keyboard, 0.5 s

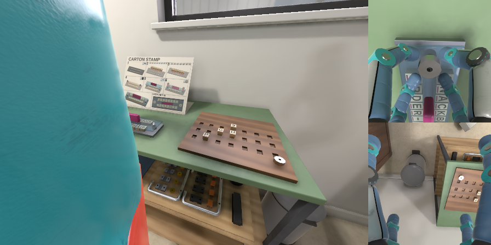R 377 -120 4, 0 100 0, -50 0 87, 126, tips 0 -73 123, 72 0 123, 0 72 123, -72 0 123. L -340 242 500, 1 100 -1, -46 1 89, 36, tips 0 25 123, 24 0 123, 0 -24 123, -25 0 124. Base. Head 60 30. Camera 291, 0 50 87, 100 0 0

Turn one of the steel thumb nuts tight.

L> a1 s1 k1 q57
